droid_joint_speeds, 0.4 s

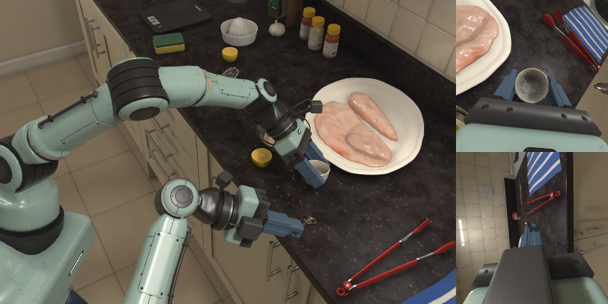R joints 7 96 93 98 18 -85 -48, 538 165 1040, 89 26 -38, -25 -42 -87, 1. L joints -13 47 -67 86 94 55 90, 567 388 964, 72 -19 -67, -8 -98 19, 59. Torso joints 340. Camera 551 -339 1722, -19 68 -70, 96 26 0

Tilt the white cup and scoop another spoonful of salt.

[0.00, 0.00, 0.00, -0.01, 0.00, 0.00, 0.00, 1.00, -0.11, 0.11, -0.05, 0.11, 0.17, -0.22, -0.29, 0.49, -0.001]
